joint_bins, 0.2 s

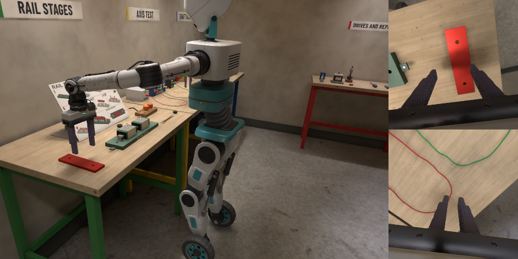R joints 97 78 -101 107 90 -86 -101, 404 -414 122, 0 0 -100, -77 -64 0, 22. L joints 83 92 -95 81 92 -78 -11, 342 626 72, -1 -1 -100, 0 100 -1, 79. Torso joints 392. Base. Camera -499 1332 588, 40 -83 -38, -89 -45 5

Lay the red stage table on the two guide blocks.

128 128 128 128 128 128 128 45 121 124 124 112 134 140 124 157 128 128 128 128
